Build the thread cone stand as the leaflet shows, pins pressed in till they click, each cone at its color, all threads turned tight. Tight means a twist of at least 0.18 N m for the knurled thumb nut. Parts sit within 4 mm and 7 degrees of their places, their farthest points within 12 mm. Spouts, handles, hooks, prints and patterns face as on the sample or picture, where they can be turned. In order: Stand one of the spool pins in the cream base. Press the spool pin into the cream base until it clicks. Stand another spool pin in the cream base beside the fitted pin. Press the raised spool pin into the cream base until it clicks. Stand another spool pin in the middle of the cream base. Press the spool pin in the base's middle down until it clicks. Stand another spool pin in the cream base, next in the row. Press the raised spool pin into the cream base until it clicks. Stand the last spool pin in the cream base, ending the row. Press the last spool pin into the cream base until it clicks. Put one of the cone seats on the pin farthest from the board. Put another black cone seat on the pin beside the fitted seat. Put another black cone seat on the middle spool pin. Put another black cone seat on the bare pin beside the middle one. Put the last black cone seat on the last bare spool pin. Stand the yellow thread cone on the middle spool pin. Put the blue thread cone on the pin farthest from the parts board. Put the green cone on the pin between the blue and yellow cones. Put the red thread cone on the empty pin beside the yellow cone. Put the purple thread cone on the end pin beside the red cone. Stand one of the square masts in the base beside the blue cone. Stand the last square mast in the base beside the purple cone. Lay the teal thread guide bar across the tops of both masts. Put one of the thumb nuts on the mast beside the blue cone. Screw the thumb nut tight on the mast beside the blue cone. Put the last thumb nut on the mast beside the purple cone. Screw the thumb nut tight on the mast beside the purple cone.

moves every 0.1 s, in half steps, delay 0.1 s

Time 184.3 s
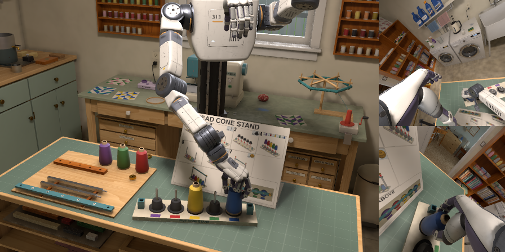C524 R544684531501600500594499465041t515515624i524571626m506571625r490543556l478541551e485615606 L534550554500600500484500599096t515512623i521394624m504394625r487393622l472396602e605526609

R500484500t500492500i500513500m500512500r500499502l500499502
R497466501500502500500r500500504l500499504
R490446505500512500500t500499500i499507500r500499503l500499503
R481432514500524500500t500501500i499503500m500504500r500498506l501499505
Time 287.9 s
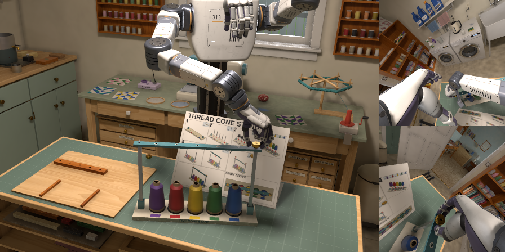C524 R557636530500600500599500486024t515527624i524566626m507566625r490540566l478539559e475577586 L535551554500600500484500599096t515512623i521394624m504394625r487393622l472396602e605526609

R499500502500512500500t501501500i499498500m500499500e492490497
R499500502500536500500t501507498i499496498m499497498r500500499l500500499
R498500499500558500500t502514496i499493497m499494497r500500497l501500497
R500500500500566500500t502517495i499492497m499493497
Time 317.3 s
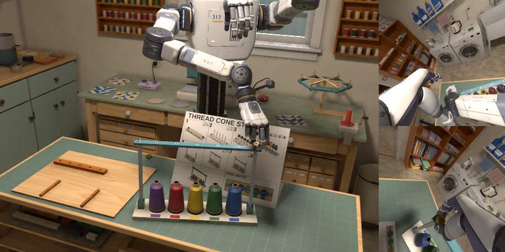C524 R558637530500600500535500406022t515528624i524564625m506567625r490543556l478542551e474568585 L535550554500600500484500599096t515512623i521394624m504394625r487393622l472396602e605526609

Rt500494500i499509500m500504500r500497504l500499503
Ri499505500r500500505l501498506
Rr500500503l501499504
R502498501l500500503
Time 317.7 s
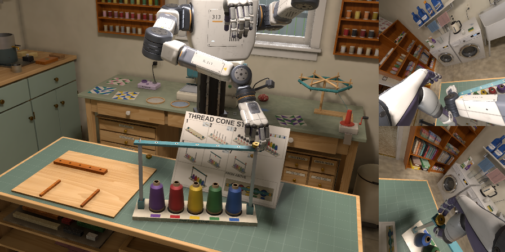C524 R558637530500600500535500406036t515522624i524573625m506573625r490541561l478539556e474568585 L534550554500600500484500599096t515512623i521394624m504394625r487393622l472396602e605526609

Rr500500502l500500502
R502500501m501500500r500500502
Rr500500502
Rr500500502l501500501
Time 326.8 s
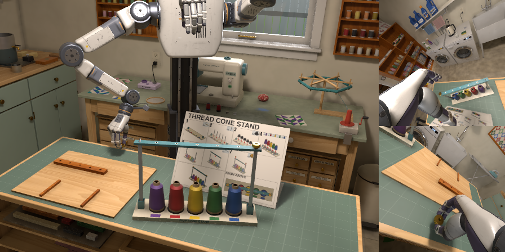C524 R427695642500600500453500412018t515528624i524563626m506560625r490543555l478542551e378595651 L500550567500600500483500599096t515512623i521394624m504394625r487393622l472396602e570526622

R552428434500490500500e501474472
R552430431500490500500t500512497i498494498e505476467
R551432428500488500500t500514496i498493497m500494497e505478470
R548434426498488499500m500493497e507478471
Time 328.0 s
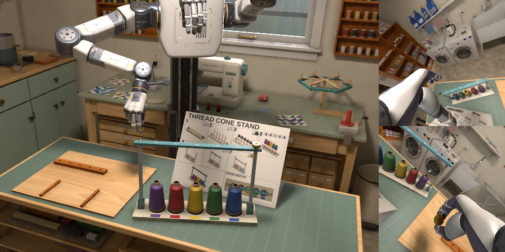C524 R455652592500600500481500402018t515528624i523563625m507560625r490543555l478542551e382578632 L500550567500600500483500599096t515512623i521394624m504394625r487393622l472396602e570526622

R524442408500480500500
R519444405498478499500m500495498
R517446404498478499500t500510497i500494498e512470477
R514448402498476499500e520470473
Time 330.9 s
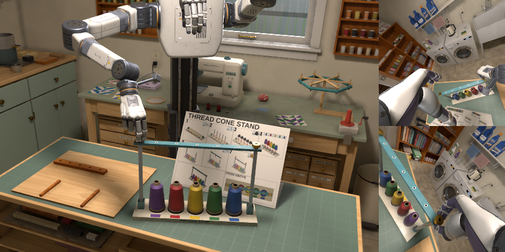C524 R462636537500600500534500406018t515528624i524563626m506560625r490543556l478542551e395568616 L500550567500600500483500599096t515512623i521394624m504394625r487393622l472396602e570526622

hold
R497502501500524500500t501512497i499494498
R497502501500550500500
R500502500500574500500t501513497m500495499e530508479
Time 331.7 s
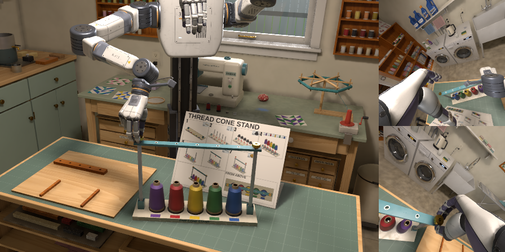C524 R461636537501600500458500409017t514528624i524562625m506560625r490543556l478542551e403572610 L500550567500600500483500599096t515512623i521394624m504394625r487393622l472396602e570526622

R501502498502596501500
R500502500502598501500e590516468
R502502501502598501500
R503502499502598501500
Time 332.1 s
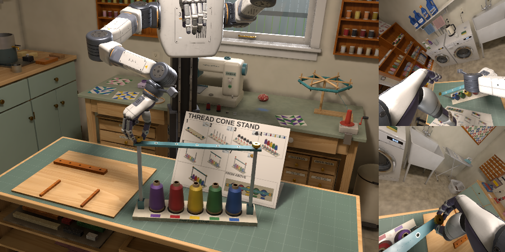C524 R461636536501600499409500459017t515529624i524563625m506559625r490543556l478542551e420575603 L500550567500600500483500599096t515512623i521394624m504394625r487393622l472396602e570526622

R501502498502592501500t502511497i498493498m501496499
R501502498502576501500
R500502500500554500500t501509498i499495499m500497499
R500502500500526500500t500503499i500498499m499498499
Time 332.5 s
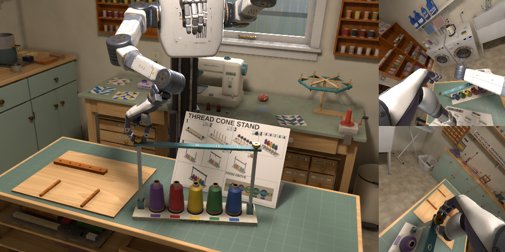C524 R461636536500600500402500521018t515529624i524563625m507560625r490543556l478542551e440578599 L500550567500600500483500599096t515512623i521394624m504394625r487393622l472396602e570526622

Rt500499500i500501500m499501500
R500502496500496500500t500497500i500503500m500503500
R501502491500490500500t500496500i500505500m500505500
R503500492500470500500t501495500i500506500m500508500r500498504l501498504e473490501
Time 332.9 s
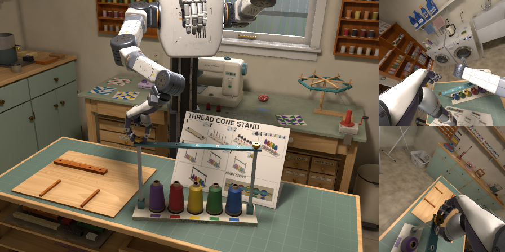C524 R462636536500600500403500526023t514526624i524565625m506562625r490543556l478542551e444578599 L500550567500600500483500599096t515512623i521394624m504394625r487393622l472396602e570526622

R502500497500448500500t501498500i500503500l500499503
R499500502500424500500r500498507l501498505
R499498502498408499500t500501500m501502500r500500504l500499503
R496498502498400499500r500500504e401484520
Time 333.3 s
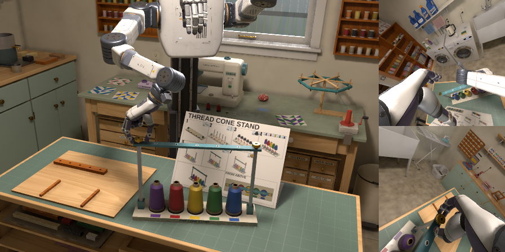C524 R462636535500600500402500481031t515523624i524569625m506569625r490541562l478540555e434576600 L501551567500600500483500599096t515512623i521394624m504394625r487393622l472396602e570526622

R497500501500400500500l500500502
R500500500500398500500r500500502
R502500501500398500500r500500502l501500502e412484536
R500500500500398500500
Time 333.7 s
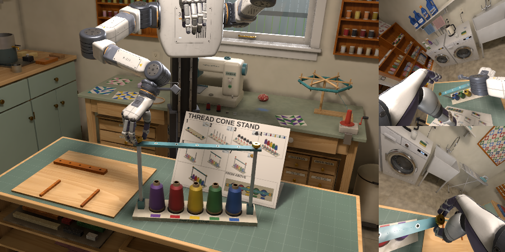C524 R462636535499600500441500419031t515524624i524569625m507570625r490541565l478539558e414573605 L500550567500600500483500599096t515512623i521394624m504394625r487393622l472396602e570526622

R500500500501400498500r500499501l501500501e431480536
R499500502501398498500l500500501
R498498499499402497500l500500501e457480527
R498500499499414497500
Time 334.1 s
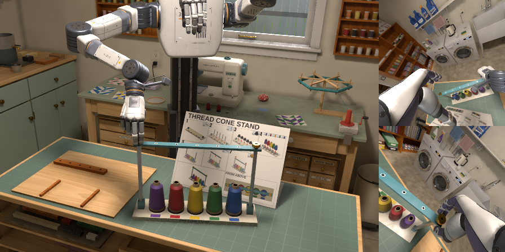C524 R462637536499600501513501401031t515524624i524569625m507570625r490540566l478539559e399570613 L500550567500600500483500599096t515512623i521394624m504394625r487393622l472396602e570526622

R499498497499428497500
R500498496499434497500
R499498494498436499500
R499500497500436500500
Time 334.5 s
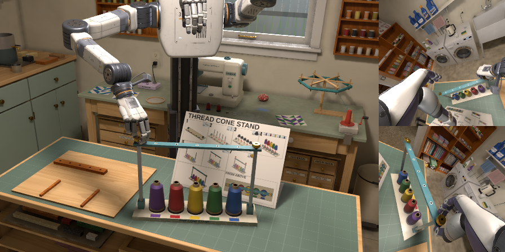C524 R462636535500600500563500422031t515524624i524569625m507570625r490540566l478539560e395568615 L500550567500600500483500599096t515512623i521394624m504394625r487393622l472396602e570526622

R499500497500436500500
R501500498500428500500e536550485
R500500500500416500500
R499502502500416500500
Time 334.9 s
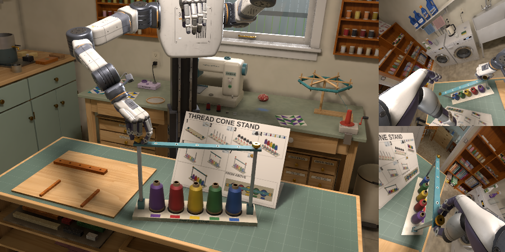C524 R461636535500600500593500462031t515524624i524569625m507570625r490540566l478539560e400574613 L500550567500600500483500599096t515512623i521394624m504394625r487393622l472396602e570526622

R501500498498430499500
R503500499500456500500t500510500i500491500m500490500
Rt500504500i499499500m500498500
R497500501499500502500t500503500i499497500m500497500
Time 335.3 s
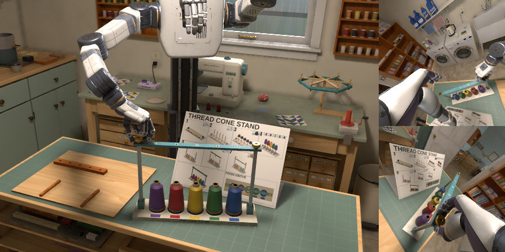C524 R462636535501600500600499504022t515528624i524565625m507565625r490540566l478539560e412578607 L500551567500600500483500599096t515512623i521394624m504394625r487393622l472396602e570526622

R496500500499506502500t500502499m500498499
R497500501500518500500t501509498i500494499m499494498r500500498l501500498
R500500500500540500500t501515496i499492498m499492497r500500497
R500500500500560500500t502517495i499492497m499492497r500500497l501500497
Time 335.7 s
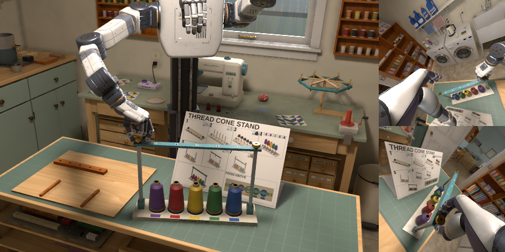C524 R461636535500600500600500494020t515529624i524564625m506564625r490540565l479539558e411578607 L500550567500600500483500599096t515512623i521394624m504394625r487393622l472396602e570526622

R499500502500576500500i499492498r500500497
R499500502500582500500i499492498m500493498r500500497l501500498
R501500503500578500500r500500497l500500498
R502500501500572500500i498491498r500500497l500500498
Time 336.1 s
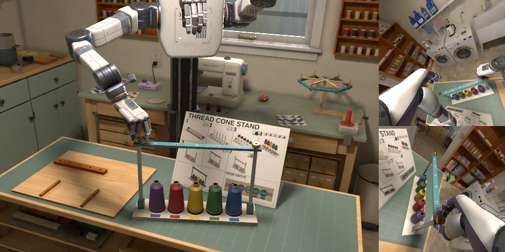C524 R461636535500600500582501443018t514531624i524564625m506564625r490540561l479539556e399577614 L500550567500600500483500599096t515512623i521394624m504394625r487393622l472396602e570526622

R503500499500572500500
R500500500500572500500i498491497r500501497l500501498
R500500500500574500500
R500500500500580500500
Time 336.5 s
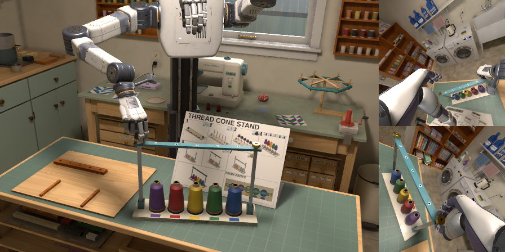C524 R461636536499600500542501409018t514530624i523564625m506564625r490540558l478540553e395573617 L500551567500600500483500599096t515512623i521394624m504394625r487393622l472396602e570526622

R501500498500590500500r500501499l500501498
R501500498500600500500
R501500498500604500500
R501500498500604500500r499501499l500501500
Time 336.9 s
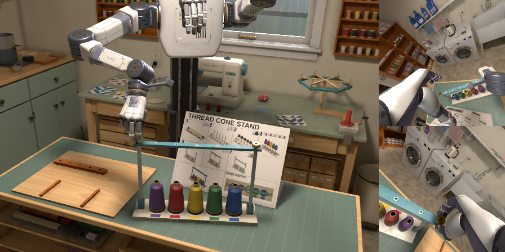C524 R462636536500600500477500403018t514530624i523564625m506563625r490541557l478541551e401577613 L500550567500600500483500599096t515512623i521394624m504394625r487393622l472396602e570526622

R501500498500604500500e585512460
R501500498500602500500
R501500498502602501500
R500500500502602501500
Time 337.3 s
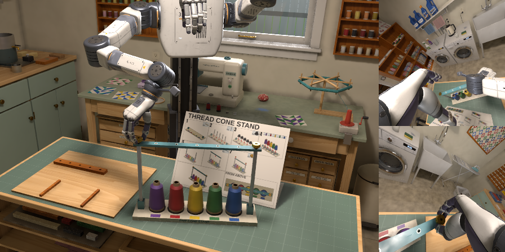C524 R462636535501600499416500446018t514530624i523564625m506563625r489542556l478542551e418580605 L500550567500600500483500599096t515512623i521394624m504394625r487393622l472396602e570526622

R500500500502602501500
R500500500502592501500e597490482
R501500503502574501500
R499500502500546500500t502508498i499495499m500496499r500501500
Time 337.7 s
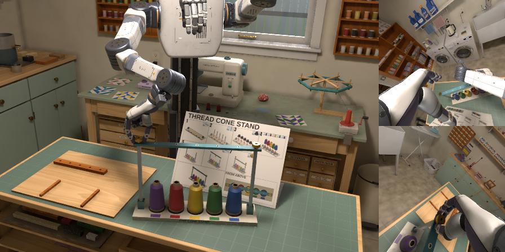C524 R462636535500600500401500514018t514530624i523564625m506563625r489542556l478542551e439582600 L500551567500600500483500599096t515512623i521394624m504394625r487393622l472396602e570526622

Rt500501500i500499500m500499500r500500499
R498500499t500498500i500502500m500502500r500499500
Rt500497500i500504500m500504500r500499500
Rt500497500i500504500m500504500
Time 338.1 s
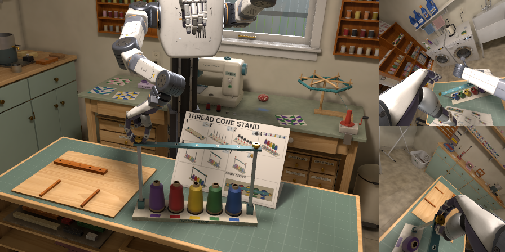C524 R462636535500600500404500527022t514528624i523566625m506565625r490542556l478542551e446580599 L500550567500600500483500599096t515512623i521394624m504394625r487393622l472396602e570526622

Rm500503500r500501500
Rt500498500m500502500r500500503l500499501
R500500500500488500500t501498500i500501500r500499504l501498505
R500500500500464500500m500501500r500499507l500499503
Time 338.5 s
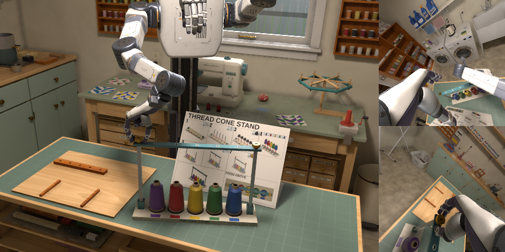C524 R462636535500600500403500526029t514525624i524569625m506569625r490541558l478541552e446580599 L500550567500600500483500599096t515512623i521394624m504394625r487393622l472396602e570526622

R499500502500440500500r500499505l501499505
R496500502500418500500r500500504l501499504
R498500503500406500500
R499500502500402500500r500500502e402488522
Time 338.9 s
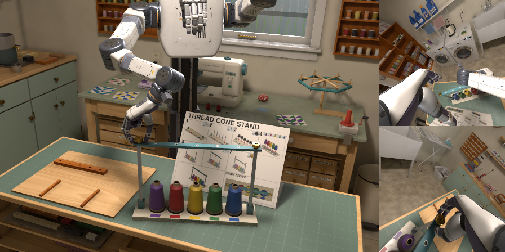C524 R462636535500600500403500477030t515524624i524570625m506570625r490540564l479539558e433582601 L500551567500600500483500599096t515512623i521394624m504394625r487393622l472396602e570526622

R499500502500402500500l500500501
R499498502501400498500
R502498501501402498500e412482536
R500500500498402499500
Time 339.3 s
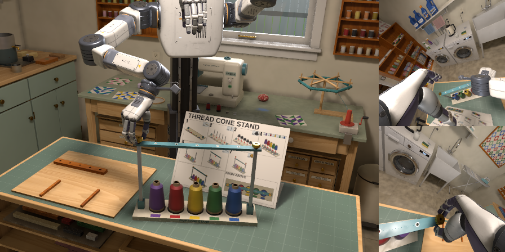C524 R461636536500600501444500417030t515524624i524570625m506570625r490540566l478539559e413580607 L500550567500600500483500599096t515512623i521394624m504394625r487393622l472396602e570526622

R498500499498400499500
R497500501501400498500
R498498499501406498500e458476525
R499498497499418497500e475472513
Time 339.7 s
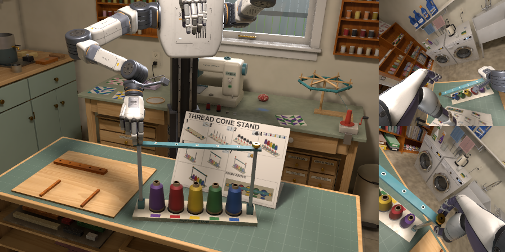C524 R461637536499600501514501401030t515524624i524570625m506570625r490540566l478539559e398576615 L500550567500600500483500599096t515512623i521394624m504394625r487393622l472396602e570526622

R499498497499428497500
R499498497499432497500
R499500497500432500500
R499500497500432500500
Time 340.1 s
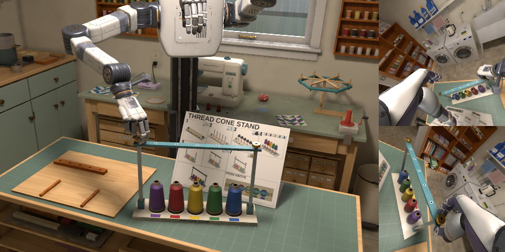C524 R461636536500600500564500423030t515524624i524570625m506570625r490540566l478539559e394573617 L500550567500600500483500599096t515512623i521394624m504394625r487393622l472396602e570526622

R499500497500436500500
R500500500498444499500t500502500i500497500m500498500
R502500501498464499500t500509500i500495500m500495500
R500498500500488500500t500504500i500495500m500495500
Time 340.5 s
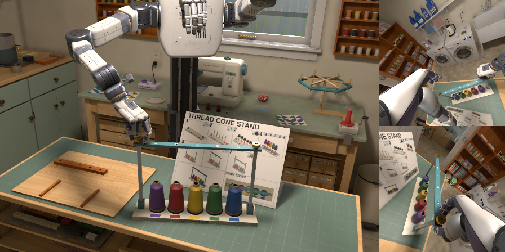C524 R461637536500600500590500457028t515525624i524568625m506568625r490540566l478539559e399576614 L500551567500600500483500599096t515512623i521394624m504394625r487393622l472396602e570526622

Rt500504500i500495500m500495500
R499500502500506500500t500501499i500498499m500499499
R500500500500522500500t501508498i499496499m500496498r500500498l501500499
R498500499500542500500t501515496i499494498m500494497r500500497l501500497e478484512
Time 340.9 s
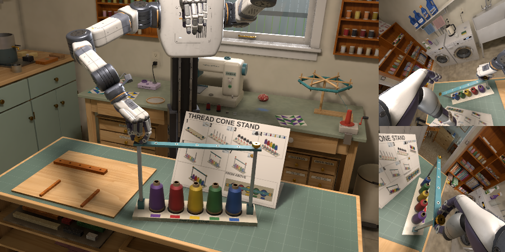C524 R461636536500600500589500455021t515529624i524565625m506566625r490540566l478539559e399576614 L500550567500600500483500599096t515512623i521394624m504394625r487393622l472396602e570526622

R498500499500558500500t502516495i499493498m500492497r500500497
R499500502500568500500i499492498m500491497r500500497l501500497
R501500503500570500500t502513496r500500497
R500500500500572500500t502511497i499493498m500492497r500500497l500500498
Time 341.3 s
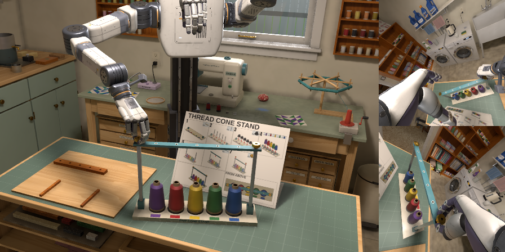C524 R461637536500600500562500422018t515532623i524564625m506566625r490540562l479539556e395573616 L500550567500600500483500599096t515512623i521394624m504394625r487393622l472396602e570526622

R498498499500574500500t502509498i499494499r500500497l500500498
R499500497500582500500m499493498l500500498
R499500497500590500500r500501497l500501498
R501500498500596500500i499495498
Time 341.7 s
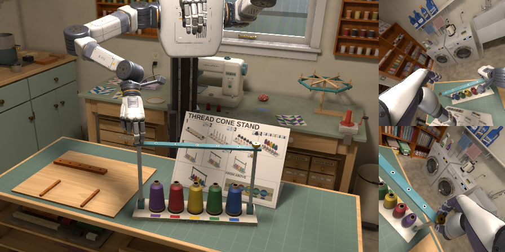C524 R462637536500600500510500400019t516530624i524564626m506565625r490540559l479540553e396573615 L500550567500600500483500599096t515512623i521394624m504394625r487393622l472396602e570526622

R500500500500598500500
R498500499500598500500t501511497m500495498r500501499l500501499e573516461
R499500497500600500500
R499500497501600503500
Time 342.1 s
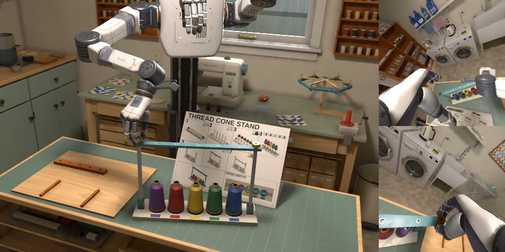C524 R462637535501600500441500419019t516530624i524564625m506564625r490541557l478541551e408577609 L500551567500600500483500599096t515512623i521394624m504394625r487393622l472396602e570526622

R500500500502598501500r499501499e592510469
R500500500502598501500
R498498499500598500500
R500500500500590500500
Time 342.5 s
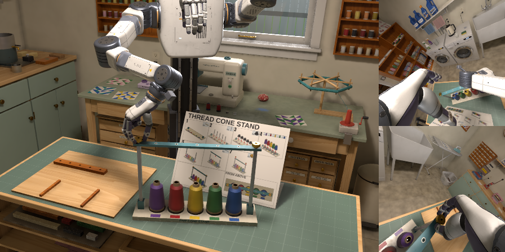C524 R462637535501600500402501479019t515530624i524563625m506565625r490542556l478541551e428580602 L500550567500600500483500599096t515512623i521394624m504394625r487393622l472396602e570526622

R500500500501572503500
R499500502501546503500t501507498i499497499m500496498
R499500502500520500500t500501500i500499500m500499500
R498498499500502500500t500498500i500502500m500502500
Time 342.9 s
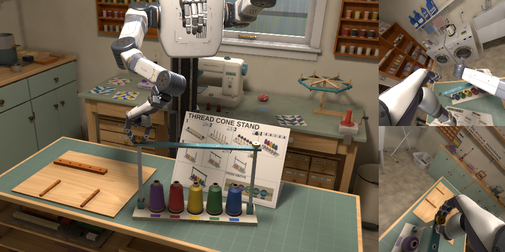C524 R462637535500600500403500525019t515530624i524564625m506565625r489542556l478541551e445580599 L500550567500600500483500599096t515512623i521394624m504394625r487393622l472396602e570526622

R498498499500496500500t500496500i500504500m500504500
R500500500500484500500t500496500i500504500m500504500
R500502500500462500500i500503500e455500504
R500500500500436500500i500502500r500500503l500500503
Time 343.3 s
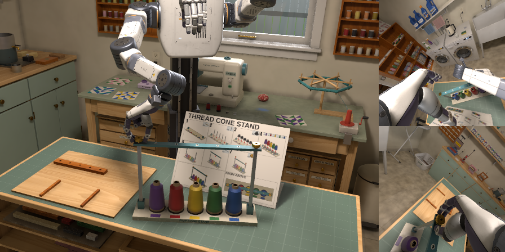C524 R462636535500600500401500517028t514526624i524568625m506569625r489542556l478541551e444581600 L500550567500600500483500599096t515512623i521394624m504394625r487393622l472396602e570526622

R497498501500412500500t501499500r500499504l500499503
R496500502500396500500i500501500r500498507l501498506e393492521
R498500503498390499500
R501500503499390497500t500499500r500499504l500500503
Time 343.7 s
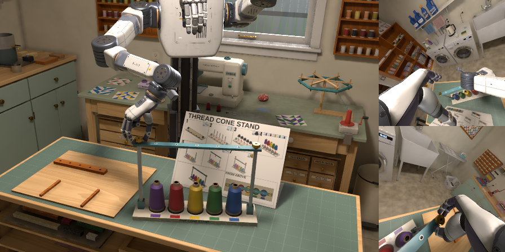C524 R462636535499600500413500451030t515525624i524569625m506570626r490540562l478540556e425580602 L500550567500600500483500599096t515512623i521394624m504394625r487393622l472396602e570526622

R502500501501392498500l500500502e405480536
R500500500500390500500r500500502
R500500500500390500500
R498500499499396497500l501500501e438482536
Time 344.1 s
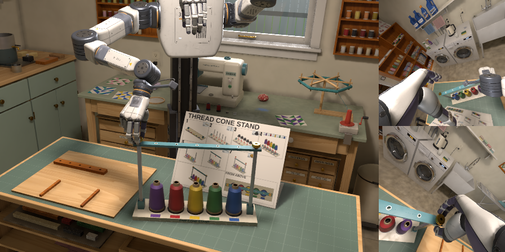C524 R462637536499600501476500403031t515524624i524570625m506570626r490540565l478539559e405576610 L500551567500600500483500599096t515512623i521394624m504394625r487393622l472396602e570526622

R499498497499408497500e459474523
R499498497499420497500
R499498497501426498500
R499500497500428500500
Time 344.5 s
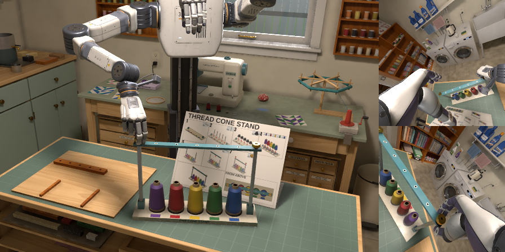C524 R462637536499600501541501409031t515524624i524570625m506570626r490540566l479539560e396572616 L500550567500600500483500599096t515512623i521394624m504394625r487393622l472396602e570526622

R499498494498432499500
R499500497498432499500
R498500499500436500500
R500500500500450500500t500504500i500496500m500495500
